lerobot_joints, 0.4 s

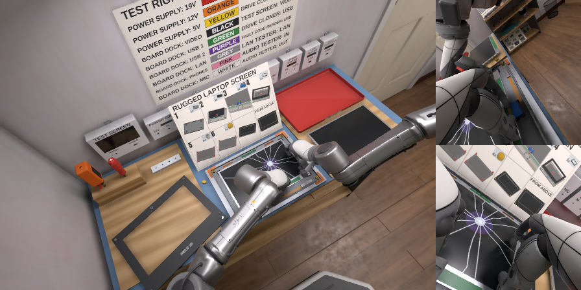R joints 79 47 -102 114 33 -66 107, 646 -100 831, 2 0 -100, 100 -3 2, 34, tips 14 16 125, 17 86 126, 6 47 80, -11 43 72. L joints 56 42 -60 107 81 -59 -21, 578 29 827, 0 0 -100, -1 100 0, 7, tips 17 -34 122, 18 -67 123, 7 -47 75, -11 -45 66. Torso joints 679. Base. Camera 335 300 1726, 51 -17 -85, -46 -88 -10
{"right_j1.pos": 78.7, "right_j2.pos": 47.3, "right_j3.pos": -101.7, "right_j4.pos": 113.7, "right_j5.pos": 32.6, "right_j6.pos": -66.0, "right_j7.pos": 107.0, "right_grip.pos": 33, "right_thumb_x.pos": 13.8, "right_thumb_y.pos": 16.2, "right_thumb_z.pos": 125.1, "right_index_x.pos": 16.6, "right_index_y.pos": 86.0, "right_index_z.pos": 126.0, "right_middle_x.pos": 6.4, "right_middle_y.pos": 47.1, "right_middle_z.pos": 80.0, "right_ring_x.pos": -10.6, "right_ring_y.pos": 43.3, "right_ring_z.pos": 71.6, "left_j1.pos": 55.7, "left_j2.pos": 41.6, "left_j3.pos": -60.4, "left_j4.pos": 107.2, "left_j5.pos": 81.3, "left_j6.pos": -59.2, "left_j7.pos": -21.4, "left_grip.pos": 7, "left_thumb_x.pos": 16.9, "left_thumb_y.pos": -33.9, "left_thumb_z.pos": 122.3, "left_index_x.pos": 18.4, "left_index_y.pos": -67.4, "left_index_z.pos": 123.2, "left_middle_x.pos": 6.8, "left_middle_y.pos": -46.8, "left_middle_z.pos": 74.7, "left_ring_x.pos": -10.7, "left_ring_y.pos": -44.7, "left_ring_z.pos": 66.2, "t1.pos": 679.4, "forward.pos": 0.0, "left.pos": 0.0, "turn_left.pos": 0.0}

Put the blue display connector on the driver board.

{"right_j1.pos": 78.1, "right_j2.pos": 47.1, "right_j3.pos": -102.1, "right_j4.pos": 113.5, "right_j5.pos": 31.3, "right_j6.pos": -66.2, "right_j7.pos": 107.6, "right_grip.pos": 34, "right_thumb_x.pos": 13.9, "right_thumb_y.pos": 14.4, "right_thumb_z.pos": 126.5, "right_index_x.pos": 16.6, "right_index_y.pos": 86.0, "right_index_z.pos": 126.0, "right_middle_x.pos": 6.4, "right_middle_y.pos": 47.1, "right_middle_z.pos": 80.1, "right_ring_x.pos": -10.6, "right_ring_y.pos": 43.3, "right_ring_z.pos": 71.7, "left_j1.pos": 55.9, "left_j2.pos": 41.8, "left_j3.pos": -60.2, "left_j4.pos": 107.4, "left_j5.pos": 81.6, "left_j6.pos": -59.5, "left_j7.pos": -21.2, "left_grip.pos": 0, "left_thumb_x.pos": 17.9, "left_thumb_y.pos": -45.5, "left_thumb_z.pos": 118.3, "left_index_x.pos": 20.3, "left_index_y.pos": -56.0, "left_index_z.pos": 118.5, "left_middle_x.pos": 6.8, "left_middle_y.pos": -47.4, "left_middle_z.pos": 71.6, "left_ring_x.pos": -10.7, "left_ring_y.pos": -44.6, "left_ring_z.pos": 64.0, "t1.pos": 679.0, "forward.pos": -0.1, "left.pos": -0.1, "turn_left.pos": 0.0}
